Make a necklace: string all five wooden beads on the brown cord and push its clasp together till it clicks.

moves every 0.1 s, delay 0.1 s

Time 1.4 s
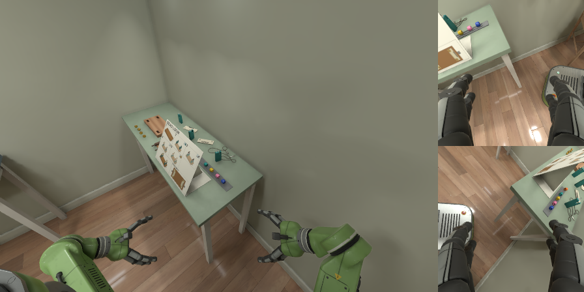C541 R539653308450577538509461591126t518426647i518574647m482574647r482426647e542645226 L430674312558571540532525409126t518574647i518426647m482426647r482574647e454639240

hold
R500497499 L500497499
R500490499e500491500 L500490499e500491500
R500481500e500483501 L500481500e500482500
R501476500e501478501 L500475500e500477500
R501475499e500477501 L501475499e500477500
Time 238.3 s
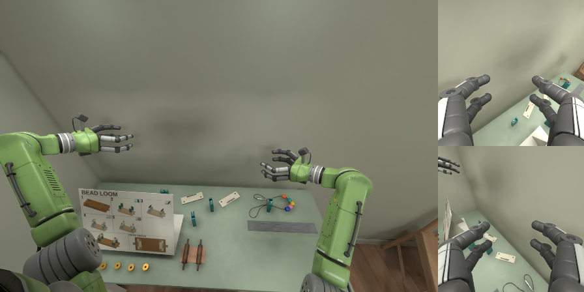C541 R549617361429531563566500575070t519457645i518543645m482543646r482457645e561632261 L409595373556541572579500439070t519543645i518457645m482457645r482543645e421601275

B500543501
B500537500
B500531500
B501524501
B501517501
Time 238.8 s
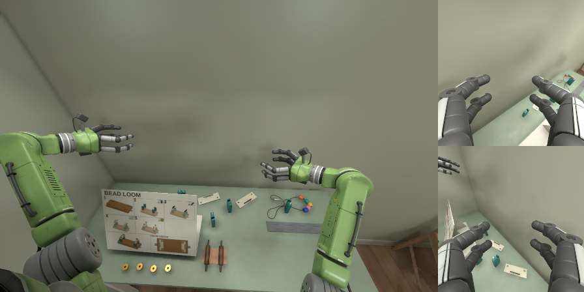C541 R549617361429531563566500575070t519457645i518543645m482543646r482457645e562632261 L409595373556540572579500439070t519543645i518457645m482457645r482543645e422601275

B500510500
hold
hold
hold
hold
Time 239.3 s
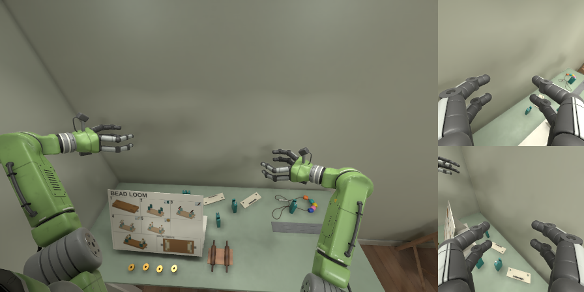C541 R549617361429531563566500575070t519457645i518543645m482543646r482457645e562632261 L409595373556541572579500439070t519543645i518457645m482457645r482543645e422601275

hold
hold
hold
hold
hold
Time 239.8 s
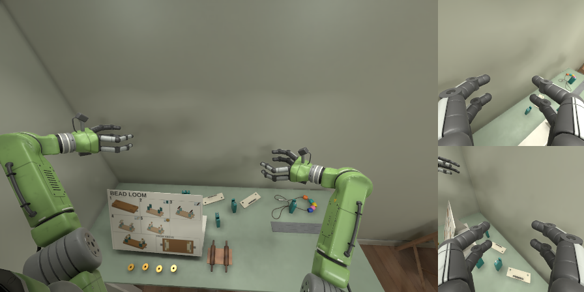C541 R549617361429531563566500575070t519457645i518543645m482543646r482457645e561632261 L409595373556541572579500439070t519543645i518457645m482457645r482543645e421601275

hold
Rt500498501i500502501m500502501r500498501
Rt500490503i500510503m500510503r500490503
Rt500481503i500521503m500521503r500479503
Rt500477501i500526501m500526500r500474500
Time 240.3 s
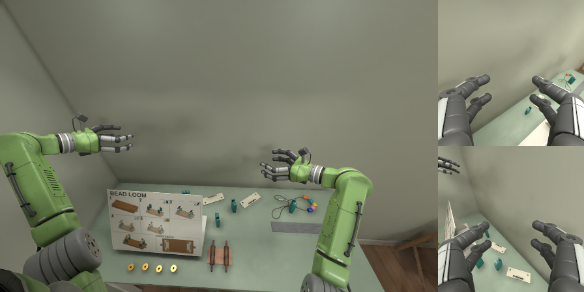C541 R549617361429531563566500575076t519454647i518546646m482546647r482454647e561632261 L409595373556541572579500439070t519543645i518457645m482457645r482543645e420601275

Rt500479499i500522499m500521499r500479499
Rt500488498m500512498r500488498
Rt500493499i500505499
Rt500498499
Lt500500499i500501499m500501499r500500499
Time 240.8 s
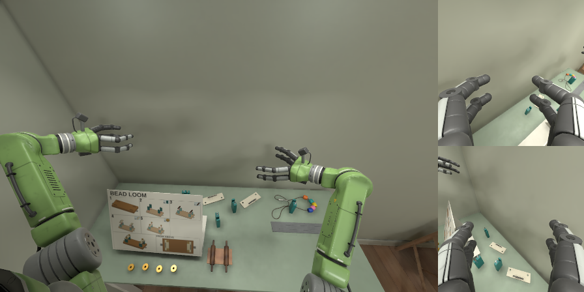C541 R549617361429531563566500575126t519427647i518574647m482573647r482426647e561632261 L409595373556541572579500439070t519543645i518457645m482457645r482543645e421601275

Lt500495493i500505493m500505493r500495493
Rt500501500i500499500r500501500 L501500500i500505493
R494500498499499500500t500507500i500494500m500494500r500506500 Lt500495493i500505493m500504493r500495493
R485502497497497499500t500512500i500488500m500489500r500512500 Lt500497495i500504493m500504493r500496493e499503501
R471504496495494498500t500512500i500489500m500489500r500511500 Li500505494m500504494r500496494
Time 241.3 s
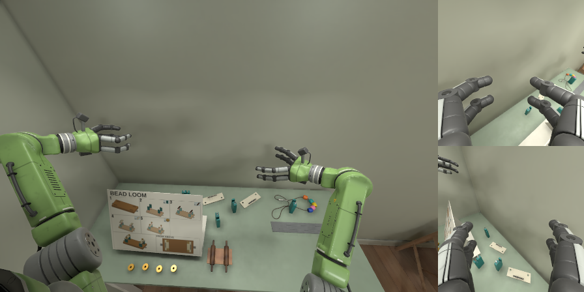C541 R548617361429531563566500575126t519428647i518572647m482572647r482428647e560632261 L409595373556541572579500439059t519537638i518462638m482463638r482537638e421601275

R458506495493491497500t500509500i500489500m500490500r500511500
R450506494491490497500t500506500i500489500m500490500r500511500 Lt500499498r500499498
R447507494490489497500t500504500i500489500m500489500r500511500 Lt500497498
R447507494491489497500t500504500i500489500m500490500r500511500 Lt500496502i500507498m500507498r500493498
R448507494491489497500t500506500i500489500m500490500r500511500 Lt500500501i500500499m500500499r500500499
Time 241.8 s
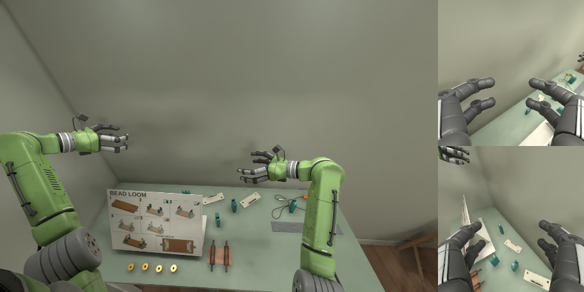C541 R525620359422542546554508584095t519443647i518554647m482555647r482446647e556630264 L409594373556541572579500439051t519534634i518467633m482467633r482533632e421601275

R449508494490489497500t500508500i500489500m500489500r500511500 Lt500499499i500502499m500502499r500498499
R448507494490489497500t500508500i500489500m500489500r500511500 Lt500500497i500496501m500497501r500503501
R448508494491489497500t500509500i500489500m500489500r500511500
R448508494491489497500t500508500i500495500m500490500r500505500
R448508494491490497500t500509500i500495500m500495500r500505500 Li500499500m500499500
